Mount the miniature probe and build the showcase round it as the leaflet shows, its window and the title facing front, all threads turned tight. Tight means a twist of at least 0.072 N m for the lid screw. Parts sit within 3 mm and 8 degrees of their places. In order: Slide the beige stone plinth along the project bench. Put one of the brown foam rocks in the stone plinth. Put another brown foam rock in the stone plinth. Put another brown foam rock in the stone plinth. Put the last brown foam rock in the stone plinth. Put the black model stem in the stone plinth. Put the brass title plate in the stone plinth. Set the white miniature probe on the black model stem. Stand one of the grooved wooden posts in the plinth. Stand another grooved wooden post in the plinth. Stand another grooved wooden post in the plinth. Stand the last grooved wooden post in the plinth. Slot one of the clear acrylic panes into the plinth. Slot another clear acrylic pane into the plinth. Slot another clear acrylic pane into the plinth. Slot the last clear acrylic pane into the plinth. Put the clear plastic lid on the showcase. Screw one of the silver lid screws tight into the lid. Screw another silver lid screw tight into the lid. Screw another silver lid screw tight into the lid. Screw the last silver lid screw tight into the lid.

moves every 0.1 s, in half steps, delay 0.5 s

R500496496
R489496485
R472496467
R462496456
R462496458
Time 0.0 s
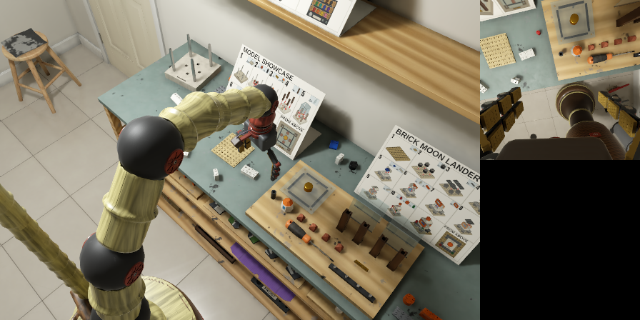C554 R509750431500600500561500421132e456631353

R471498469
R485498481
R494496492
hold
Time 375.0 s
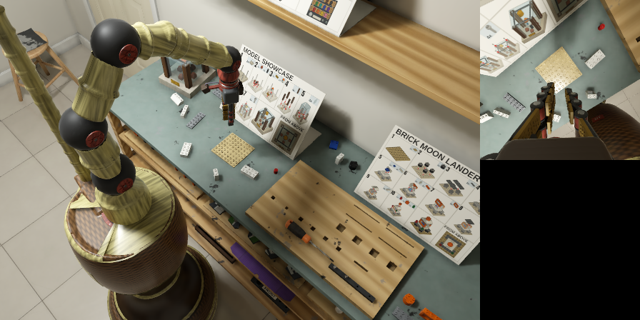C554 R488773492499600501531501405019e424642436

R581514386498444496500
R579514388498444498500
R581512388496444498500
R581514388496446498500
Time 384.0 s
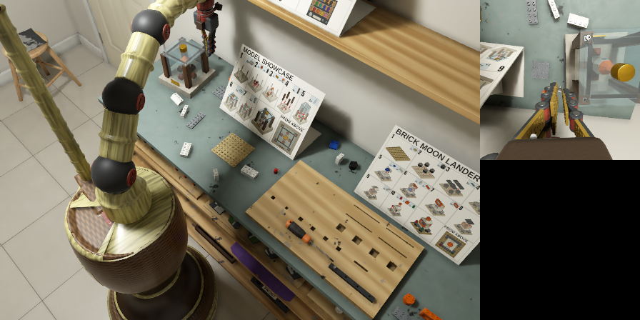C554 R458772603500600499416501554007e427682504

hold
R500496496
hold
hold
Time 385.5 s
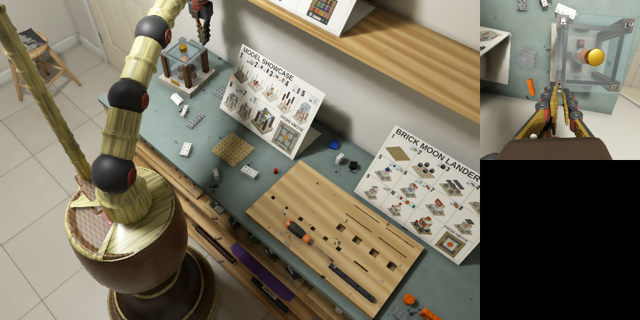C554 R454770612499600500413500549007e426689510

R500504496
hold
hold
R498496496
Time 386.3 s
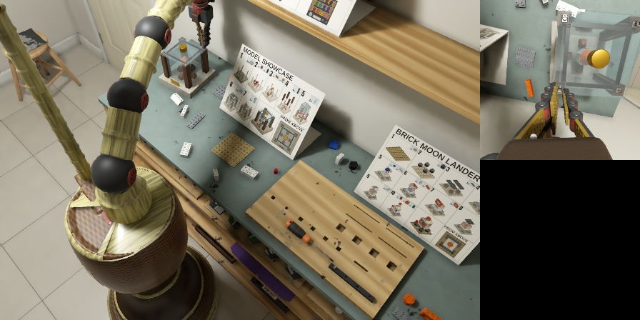C554 R454774612500600501412500548007e426689510

R500506496
hold
hold
R500500496
R500504496
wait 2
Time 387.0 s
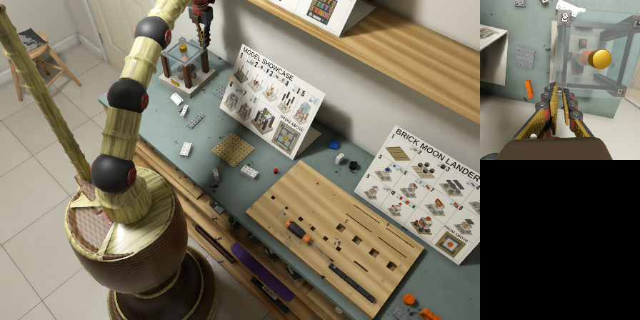C554 R454776612500600500412500548008e426690510

R502502494500550500500
R504500492500600500500
R504500490500624500500
R502500490500626500500
R500500490500626500500
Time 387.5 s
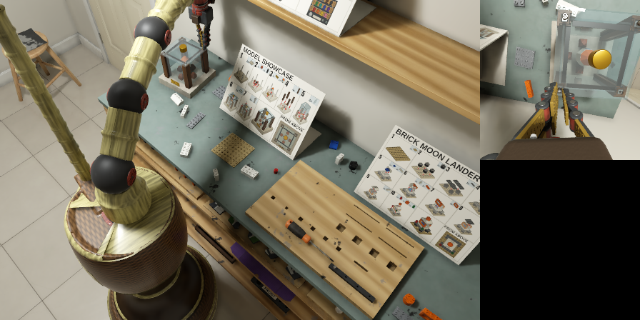C554 R454776612500600501412500548007e426690510

R498500490500626500500
R498500490500626502500
R496500490500626502500
R494500492500626500500
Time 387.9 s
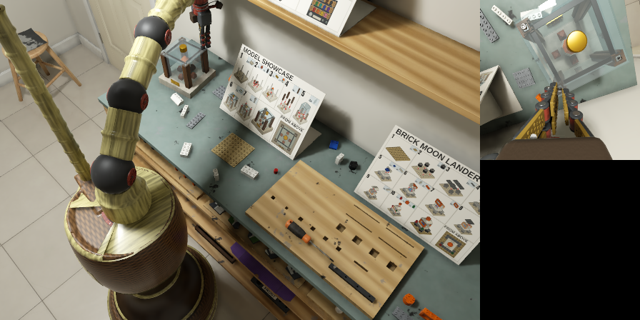C554 R455776610500600501472499596007e426689510

R494500494500626500500
R492500496500626502500
R494500496500626502500
R494500498500626502500
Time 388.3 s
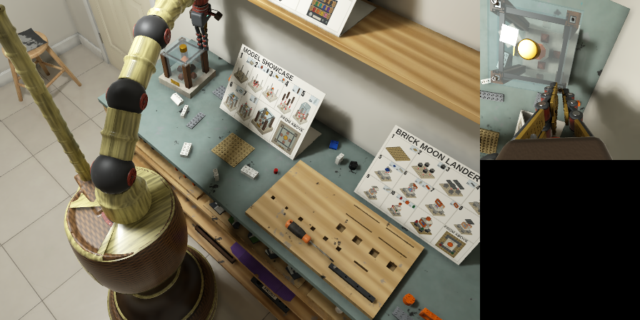C554 R455776609500600501558500582007e426687508

R494500500500626500500
R494500502500626500500
R496500502502626500500
R496500504502626500500
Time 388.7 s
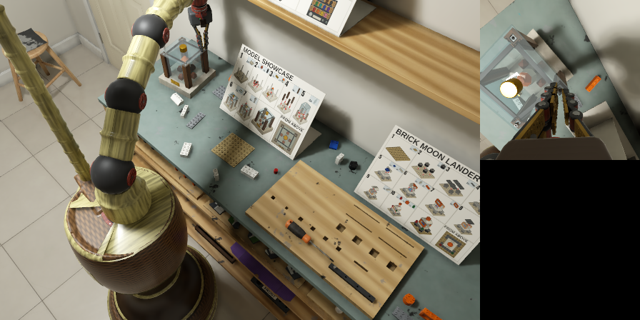C554 R454776608500600500600500506007e425687508

R498500504502626500500
R500500504502626500500
R502500504502626500500
R504500504502626500500
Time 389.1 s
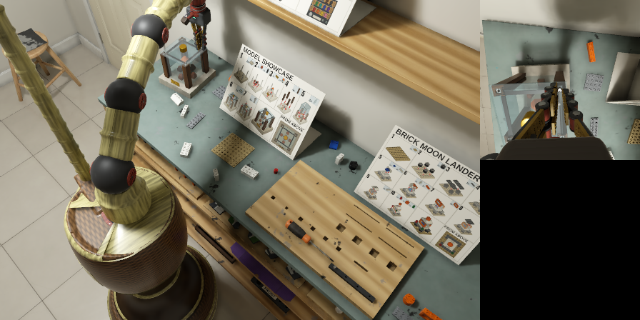C554 R452776609500600500567500425007e424687509

R504500502502626500500
R506496502502626500500
R506494500500618500500e503530512
R504492498500576500500
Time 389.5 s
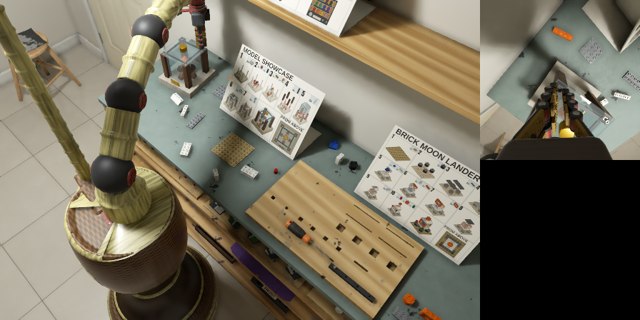C554 R452776610500600500483500401007e424688510

hold
hold
hold
R500492496500500498510
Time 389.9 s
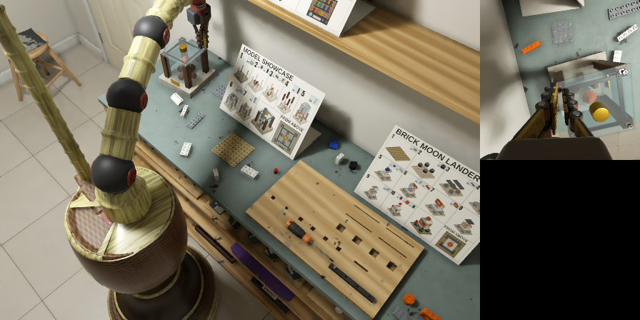C554 R453776612499600500413500450007e425690510

R500492496500500498507
hold
hold
hold
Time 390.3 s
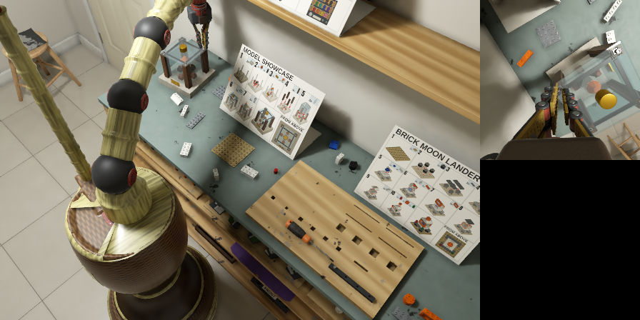C554 R453776612499600500408500462008e425690510

hold
R498500496500492500500
R496500494502452500500
R494500492502406500500
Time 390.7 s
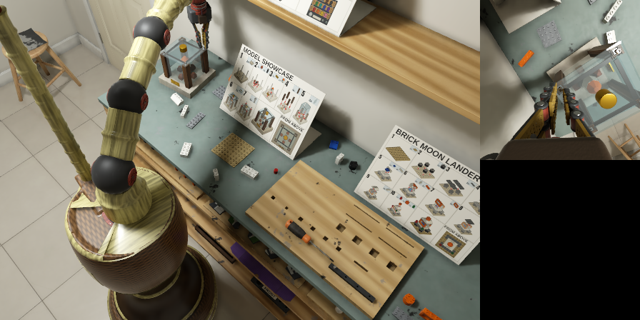C554 R453775612500600500408500462015e425690510

R494498490500380500500
R494496490500376500500
R496498490500376500500
R498496490500376500500
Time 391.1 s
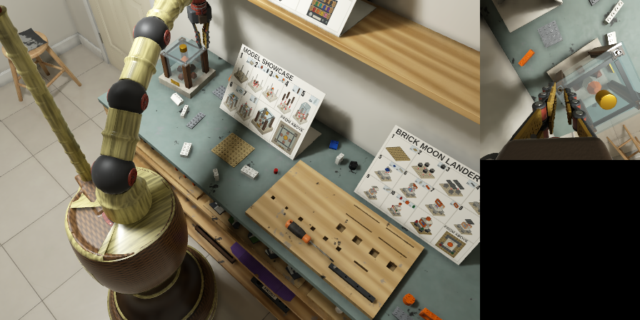C554 R453776612500600500413500450015e425690510

R501496488500374498500
R503496488500374498500
R502496490500376500500
R504496492500376500500
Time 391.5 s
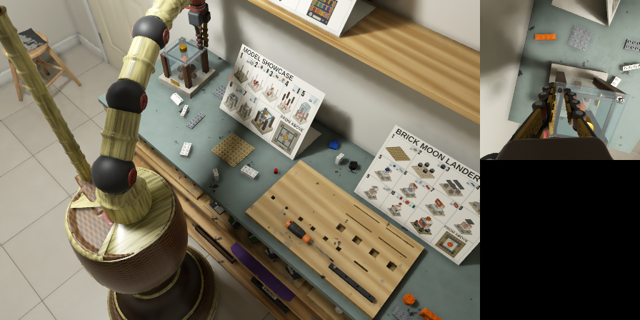C554 R452776610500600501483500401015e424688509

R506496492500376500500
R506496492500376500500
R506494494500376500500
R506496498500376498500
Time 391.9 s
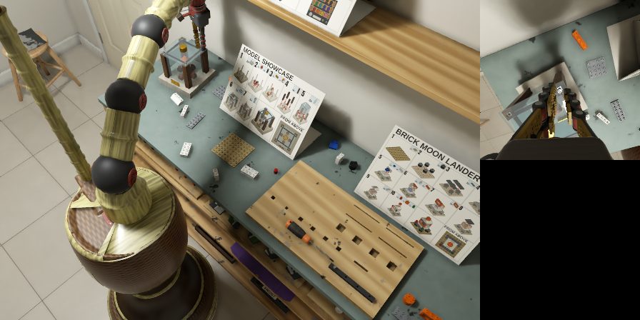C554 R452776609500600500567500425015e424687508

R506496500502374498500
R504496500500374500500
R504496500500376500500
R504496502500376500500
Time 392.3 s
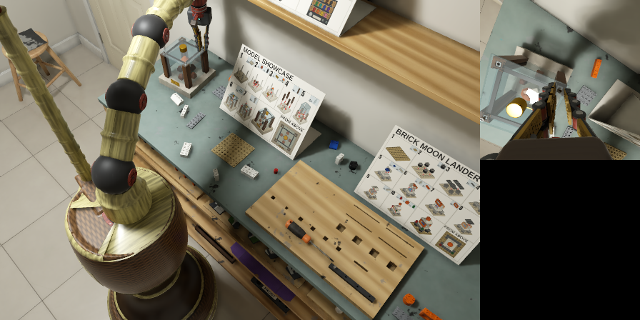C554 R454776608500600500600500505015e425687508

R502496502502376500500
R500496502502376498500
R498496502502376498500
R496496502500374498485
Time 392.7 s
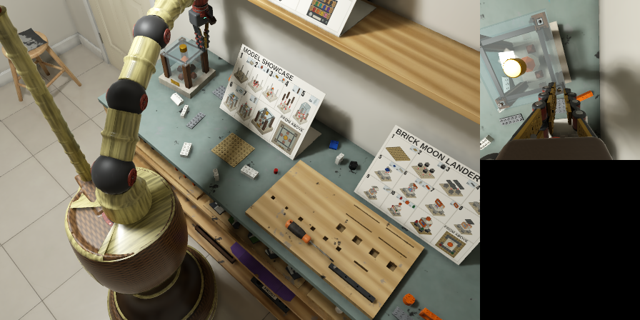C554 R455776609500600500558500582015e426688509

R496498502500376500500
R494498502500384500500
R496498498500426500500
R498498496502470500500
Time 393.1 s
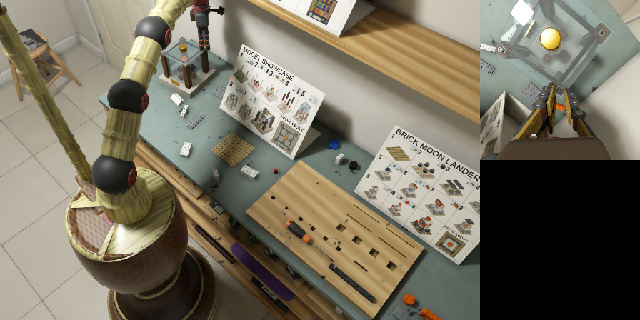C554 R455776611500600501472500596015e426689509

hold
hold
hold
hold
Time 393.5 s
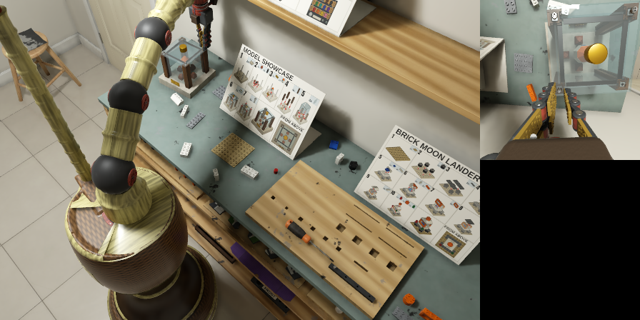C554 R454777612500600500414500550012e426691510

R502496494500550500500
R504498492500600500500
R502498490500624500500
R502498490500626500500
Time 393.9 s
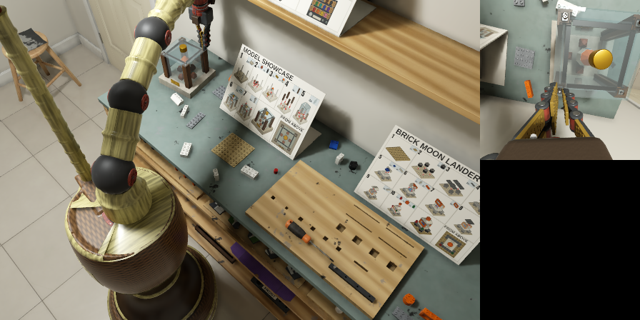C554 R454777612500600501412500548007e426690510

R500498490500626500500
R498498490502624500500
R496498490500624500500
R496498492500626502500
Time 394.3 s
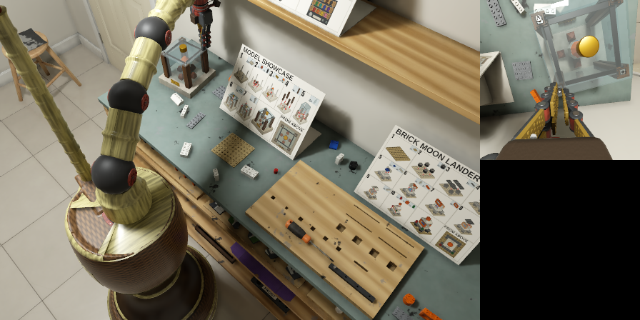C554 R455777611500600500451500587007e426690510

R494498492500626502500
R494498494500626500500
R492498496500624500500
R492498496502624500500
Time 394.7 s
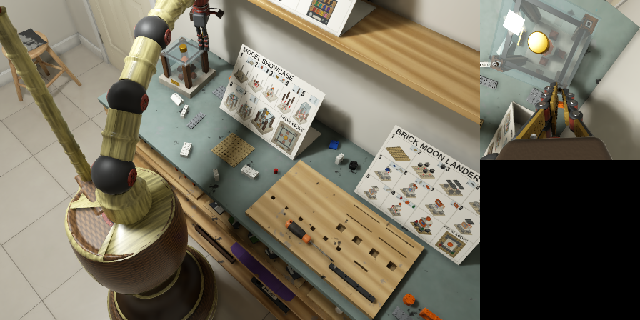C554 R455777609500600500538499592007e426688509

R494498498502624500500
R494498500500626502500
R494498502502626500500
R496498502502626500500
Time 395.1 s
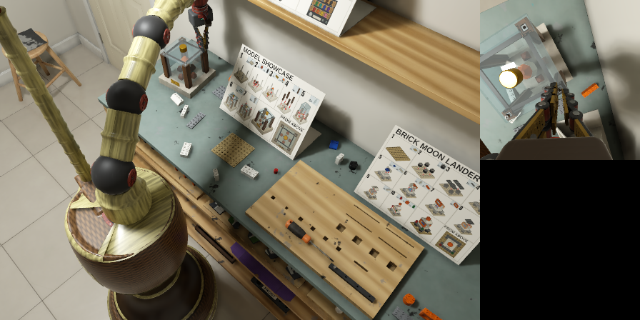C554 R454777608500600500596500527007e425688508

R498498504502624500500
R498498504502624500500
R500498504502624500500
R502498504502626500500
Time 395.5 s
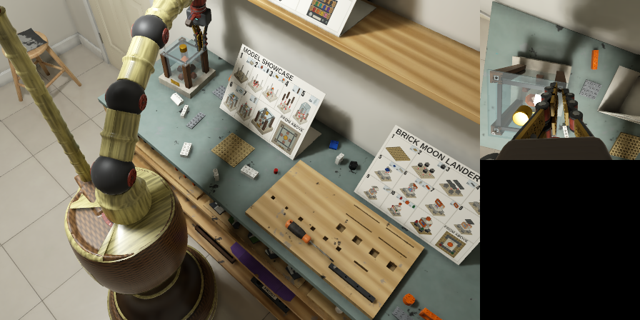C554 R452777609500600500581500442007e424687508

R504498504500626500500
R506498502500626500500
R506498500502626500500
R506498500502618500510
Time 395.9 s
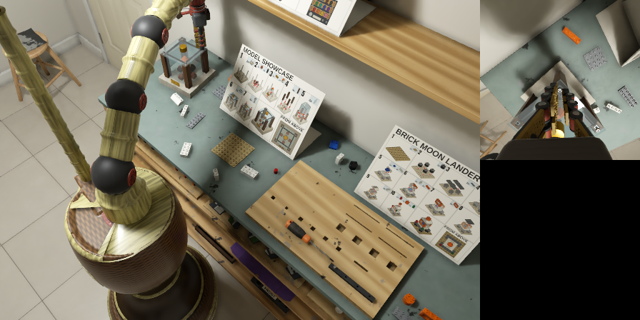C554 R452777610500600500506500400007e424688509

R504498498500574500507
R502498496500530500500
hold
hold
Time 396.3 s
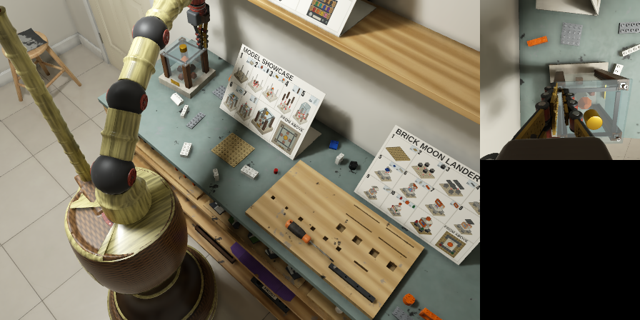C554 R452777611500600500425500434007e425690510

hold
hold
hold
R498496492500448500500
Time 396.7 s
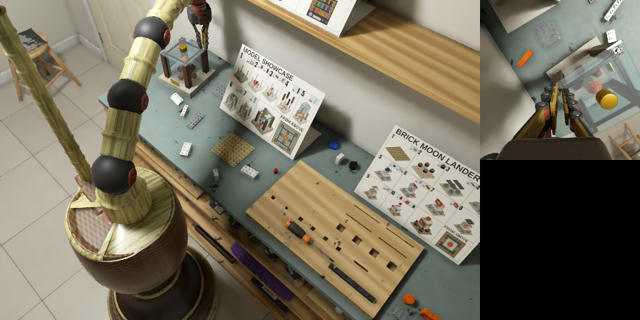C554 R453777612500600500407500463010e425690510

R496494490500398500500
R494494490500376498500
R494494490500374498500
R494494490500374500500
R498494490500376500500
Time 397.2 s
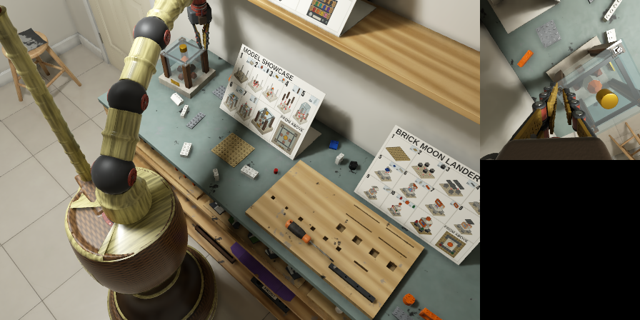C554 R453777612500600501408500461014e425690510

R500494490502376500500
R502496490500376500500
R502496490500376500500
R504496492500376500500
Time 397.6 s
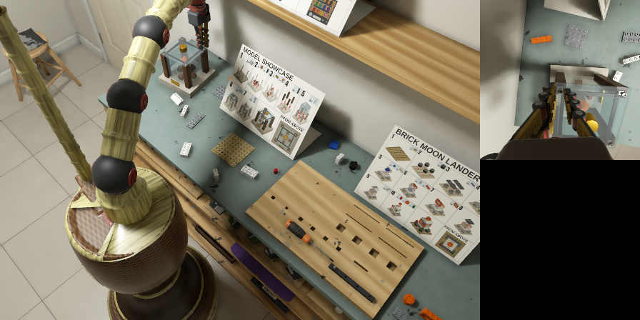C554 R452776610500600500472500404014e424688509

R504496492500374500500
R506496492500374498500
R506496494500376498500
R506496496500376500500
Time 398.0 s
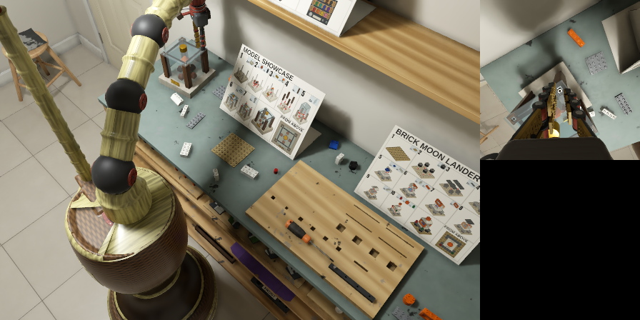C554 R452776609500600500558500418014e424687508

R506496498500376500500
R506496500502376500500
R504496502502376500500
R502496502500376498500
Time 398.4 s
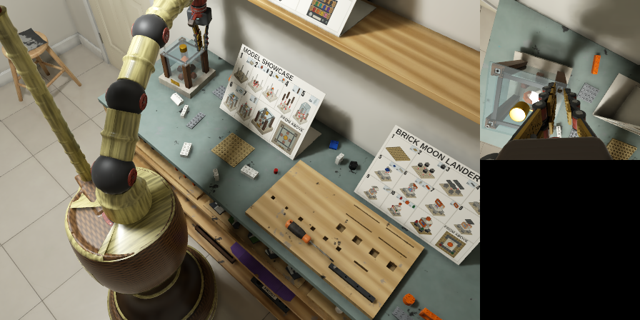C554 R453776608500600500600500495014e425686508

R502496502500374498500
R500496504500374500500
R498496502502376500500
R496498500502376500485
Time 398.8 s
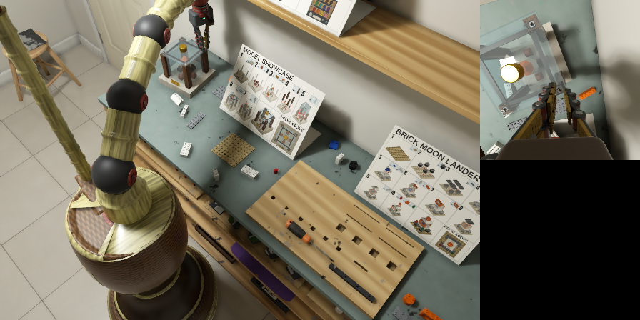C554 R455776609500600501567500575014e426688508

R496498500502376500500
R496500502500384498500
R496498500500426498500
R498498498500470500500
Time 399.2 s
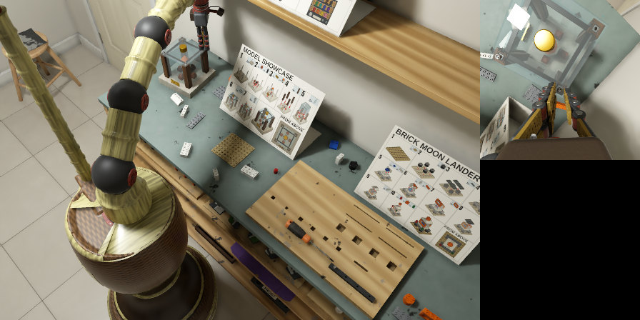C554 R455776611500600500483500599014e426690510

hold
hold
hold
hold
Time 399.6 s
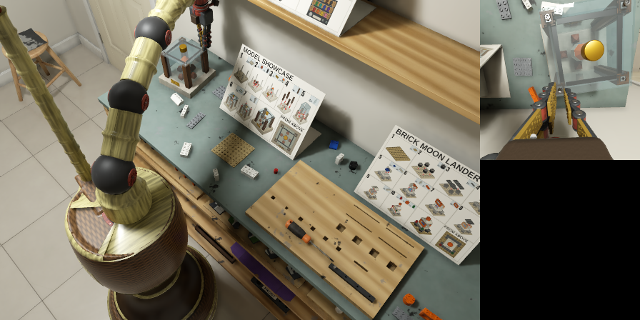C554 R454776612500600500415500553013e426691510

R502498492500550500500
R502498490500600500500
R502498490500624500500
R503498488500624500500
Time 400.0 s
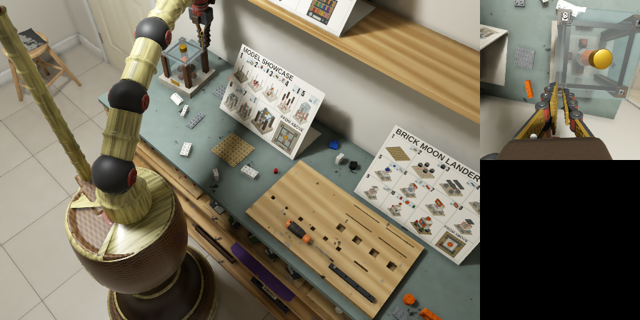C554 R454777612500600500412500548008e426691510

R501498488500624500500
R498498490500626500500
R496498490500626500500
R496498490500624500500
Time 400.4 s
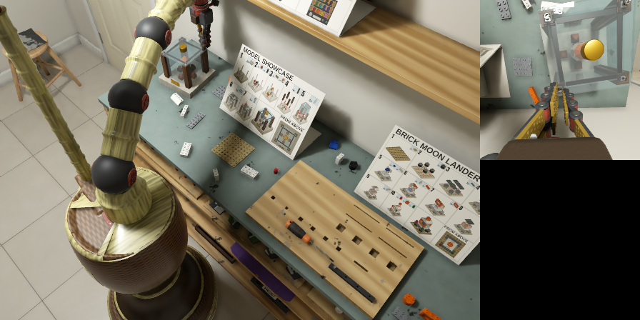C554 R455777611500600500442500582007e426690510

R494498492500624500500
R494498494500624502500
R492498496500624502500
R492498498500626500500
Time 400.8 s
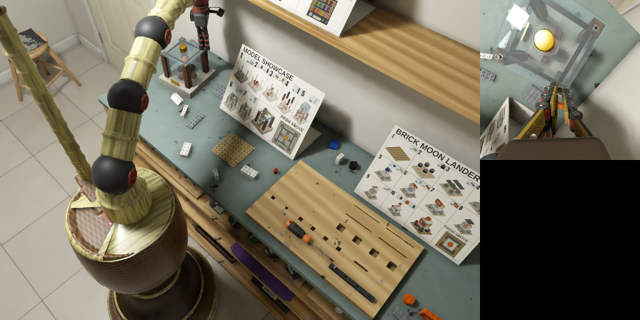C554 R455777609500600500528500596007e426688509

R492498498502626500500
R494498500502626500500
R494498502500626500500
R496498502502626500500
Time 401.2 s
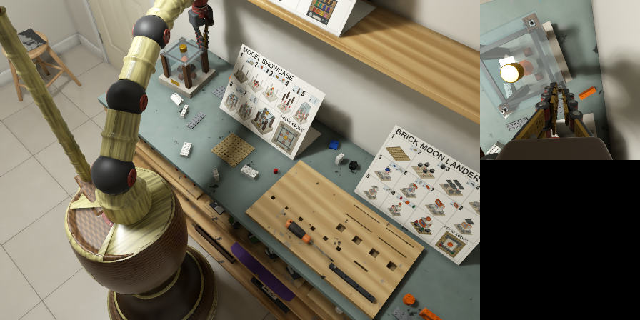C554 R454777608500600500592500538007e425687508

R498498504502624500500
R500498504502624500500
R500498504502624500500
R502498504502626500500
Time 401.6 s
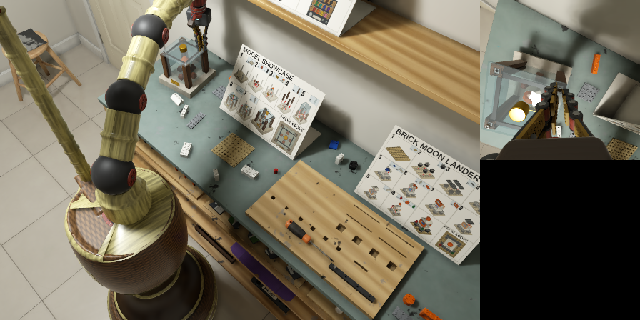C554 R452777608500600500587500451007e424687508

R504498504502626500500
R506498502502624500500
R506498500500624500500
R508498500500618500510
